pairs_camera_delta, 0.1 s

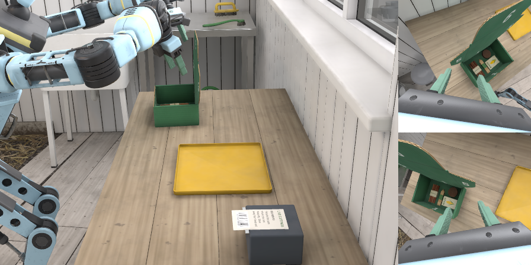R -71 -210 1602, 32 70 64, 57 39 -72, 60. L -80 -360 1920, 39 92 -2, -69 27 -67, 60. Base. Camera 669, -3 -92 -40

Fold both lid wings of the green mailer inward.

R: position x=+20 y=-9 z=-5 rotation rx=+1.5 ry=-10.1 rz=-7.7 | L: position x=+32 y=+1 z=-4 rotation rx=-0.2 ry=+7.7 rz=+2.2 | base forward=+0 left=+0 turn_left=+0.0
